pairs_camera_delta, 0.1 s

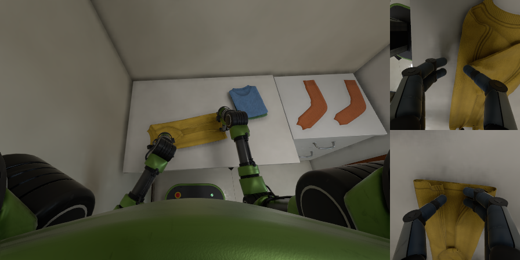R 147 -33 934, -2 32 95, 35 89 -30, 30, tips 0 -24 146, 12 23 147, -12 23 147. L -135 102 869, 0 40 92, -22 -89 39, 30, tips 0 24 145, 12 -23 146, -12 -23 147. Base. Camera 1657, 0 -40 -91

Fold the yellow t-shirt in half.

R: position x=+0 y=-1 z=-20 rotation rx=-1.6 ry=-0.4 rz=-1.5 grip=+1 thumb thumb_x=+0 thumb_y=-1 thumb_z=+0 index index_x=+0 index_y=+0 index_z=+0 middle middle_x=+0 middle_y=+0 middle_z=+0 | L: position x=-3 y=-7 z=-18 rotation rx=-0.1 ry=-0.4 rz=-0.8 grip=+2 thumb thumb_x=+0 thumb_y=+0 thumb_z=+0 index index_x=+0 index_y=-1 index_z=+0 middle middle_x=+0 middle_y=+0 middle_z=+0
